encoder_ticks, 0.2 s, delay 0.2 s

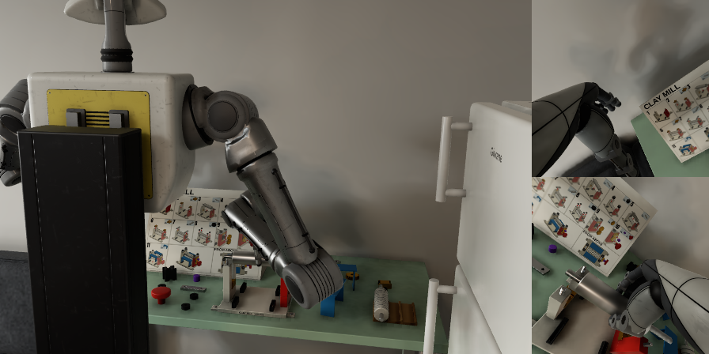R joints -7 31 -33 132 -2 -79 43, 434 -237 142, 0 0 -100, 100 0 0, 33, tips 15 26 134, 25 75 135, 6 75 136, -10 75 131. L joints 40 45 -27 124 38 -102 53, 629 242 400, 0 0 -100, -100 0 0, 104, tips 9 10 133, 25 -112 135, 7 -113 135, -11 -113 131. Torso joints 923. Base. Camera -1015 -509 707, 96 17 -21, 18 -98 1
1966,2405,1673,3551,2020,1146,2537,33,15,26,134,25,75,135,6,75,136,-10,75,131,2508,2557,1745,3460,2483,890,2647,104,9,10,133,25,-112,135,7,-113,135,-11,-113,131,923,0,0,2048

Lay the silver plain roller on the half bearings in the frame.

1962,2405,1674,3548,2019,1155,2536,18,19,68,116,23,52,127,6,61,131,-10,68,129,2508,2557,1745,3460,2482,890,2646,104,9,10,133,25,-112,135,7,-113,135,-11,-113,131,923,0,0,2048
